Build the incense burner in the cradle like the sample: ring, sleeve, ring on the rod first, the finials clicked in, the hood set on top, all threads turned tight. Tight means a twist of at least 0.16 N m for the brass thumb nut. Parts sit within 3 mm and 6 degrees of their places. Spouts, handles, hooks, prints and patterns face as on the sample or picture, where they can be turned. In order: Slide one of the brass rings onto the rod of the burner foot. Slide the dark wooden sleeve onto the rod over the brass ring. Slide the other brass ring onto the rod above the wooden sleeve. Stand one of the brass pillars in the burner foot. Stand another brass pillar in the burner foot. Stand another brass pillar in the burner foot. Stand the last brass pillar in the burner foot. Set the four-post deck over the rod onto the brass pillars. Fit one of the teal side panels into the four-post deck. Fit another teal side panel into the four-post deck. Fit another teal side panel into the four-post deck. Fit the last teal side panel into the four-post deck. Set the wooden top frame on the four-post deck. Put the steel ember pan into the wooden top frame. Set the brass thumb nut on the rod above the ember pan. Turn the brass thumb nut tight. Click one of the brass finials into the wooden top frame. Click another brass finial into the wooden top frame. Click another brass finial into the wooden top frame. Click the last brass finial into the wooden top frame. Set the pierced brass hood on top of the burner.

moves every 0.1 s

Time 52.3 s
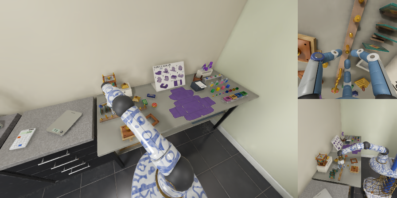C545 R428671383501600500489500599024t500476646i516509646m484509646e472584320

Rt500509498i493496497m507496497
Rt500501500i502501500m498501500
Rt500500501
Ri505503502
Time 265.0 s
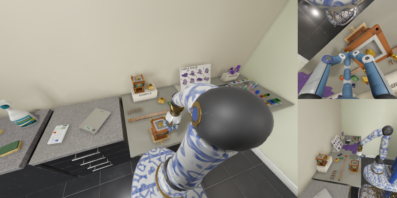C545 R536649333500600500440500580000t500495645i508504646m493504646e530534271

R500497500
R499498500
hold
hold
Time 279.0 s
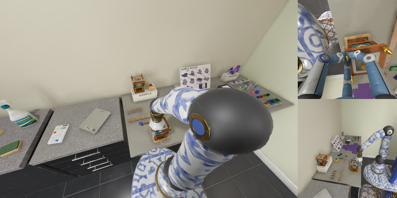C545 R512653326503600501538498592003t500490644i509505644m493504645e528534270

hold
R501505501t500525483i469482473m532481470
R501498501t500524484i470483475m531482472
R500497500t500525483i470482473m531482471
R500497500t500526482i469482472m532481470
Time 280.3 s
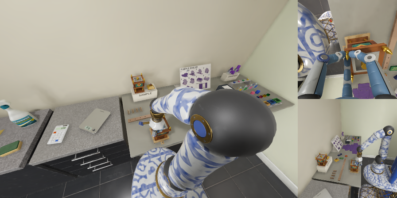C545 R512652326503600500538498592009t500487645i512507645m491505646e529534269

Rt500497499i503502499m497502499
R500498500t500497500i503502500
R500488499499500500500i502501500m498501500
R501477501t500496501i503502501m494503501
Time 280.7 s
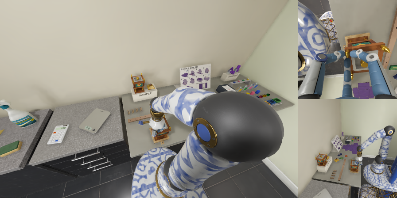C545 R512649326503600500538499592015t500484645i514508645m488507645e530534268

R503467510500499501500t500494501i505503501m493504501
R505465522500498501500m493504501
R508477538500495500500t500496501i504502501
R510494550500493500500
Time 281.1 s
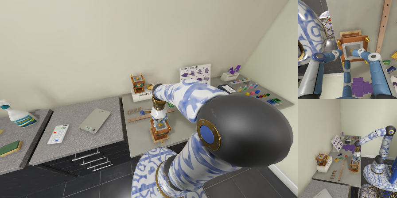C545 R515638337502600500533499594027t500478646i519511646m481511646e531534267

R511508556501492500500
R511514557502492500500
R512518557502490500500
R513520559503488500500
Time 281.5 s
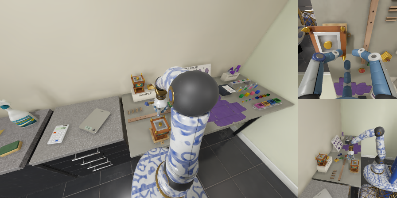C545 R519643361502600501521499598029t500477647i519511646m481511646e523537288

R513521560503487500500
R513521559503486500500
R512522560503486500500
R512521560503487500500
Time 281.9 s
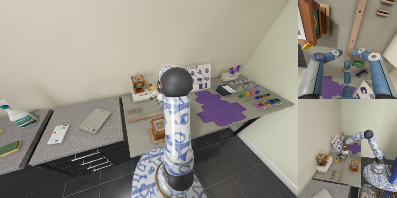C545 R524652385501600504502496600029t500477647i519511646m481511646e520546310

R513521560503488500500
R513521559503489500500
R512521559503490500500
R512521559503492500500
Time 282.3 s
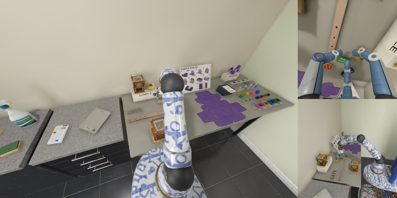C545 R529660410501600506487494599029t500477647i519511646m481511646e523562329

R511520554503494500500
R510518547502496500500
R509517540502497500500
R507518534502498500500
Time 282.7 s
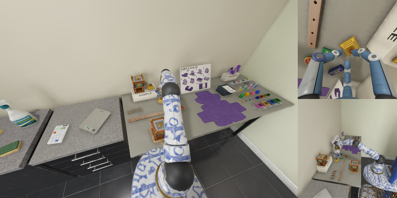C545 R533667428500600507481493598029t500477647i519511646m481511646e527583343

R505518523
R503517512
R501512505
R500506502
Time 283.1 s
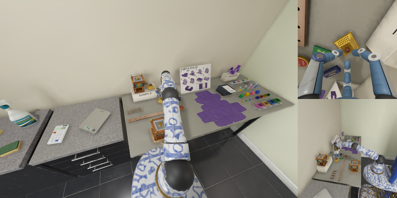C545 R534673433500600508481492598029t500477647i519511646m481511646e529595348

hold
hold
hold
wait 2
R500507500
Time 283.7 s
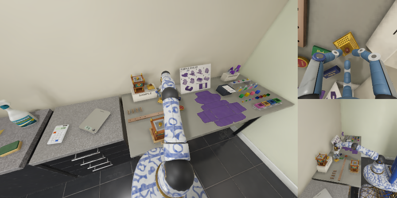C545 R534673433500600508481492598029t500477647i519511646m481511646e529595348

R499514501t500503500i499499500m502499500
R499517501501499500500t500505500i497498500m504498500
R499515500t500505500
R500509499500500500500t500505500i497498500m504498500
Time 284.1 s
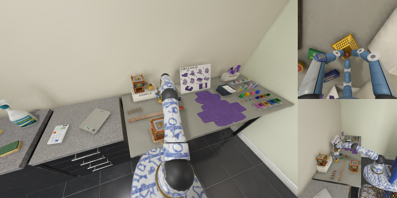C545 R534680433500600509480491598022t500482647i517510646m483510646e528597349

Rt500505500i497498500m504498500
Rt500505500i497498500m504498500
Rt500504500i496498500m504498500
Rt500499500m504498500
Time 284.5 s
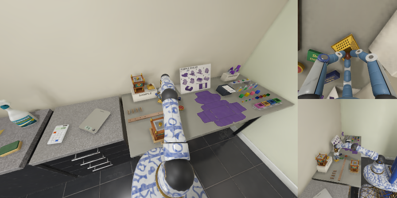C545 R534680433500600509480492598014t500486647i514508646m487508647e529598349

Rt500501500i500501500m500499500
R500499501t500508496i492496495m509495495
R500491500t500515493i483491490m517490489
R499480497500499500500t500517490i480489487m520489486
